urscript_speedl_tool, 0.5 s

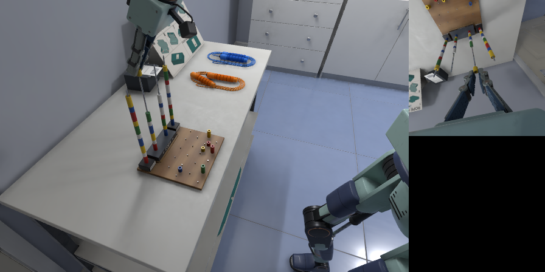R -165 274 524, -47 87 17, -35 -1 -94, 12. Camera 1379, -1 70 72, 100 1 0

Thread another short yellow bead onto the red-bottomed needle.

speedl(in_tool([0.015, -0.001, 0.028, 0.00, 0.00, 0.00]), a=5)
rq_move(238)
